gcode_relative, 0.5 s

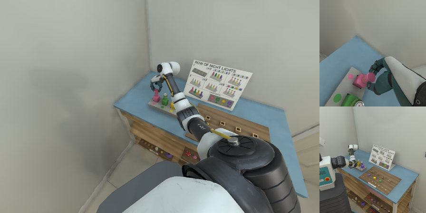R 602 -350 151, 0 0 -100, 87 49 0, 25, tips 15 27 124, 25 67 125, 6 67 125, -10 41 58, -21 41 53. Base. Head -32 49. Camera 60 -46 679, 56 -34 -76, -52 -85 0

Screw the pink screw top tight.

G91 G1 X-0.1 Y0.8 Z0.0 A-0.1 B0.1 C-53.2 S10.2
M100 (thumb) -0.4 -2.1 1.4
M100 (index) -0.4 1.3 0.7
M100 (middle) 0.3 1.8 0.3
M100 (ring) -0.8 1.1 -1.5
M100 (little) -0.5 1.2 -1.8
